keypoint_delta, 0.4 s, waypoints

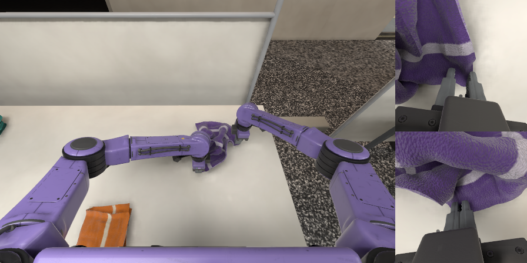R 201 726 464, 0 100 0, 0 0 100, 4. L 5 727 319, 0 100 0, 0 0 -100, 21. Base. Head 0 54. Camera 1523, 0 81 58, 100 0 0

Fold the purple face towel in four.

R500503501501500495502500504 L500503506500500502499501493 B500500500 E500500
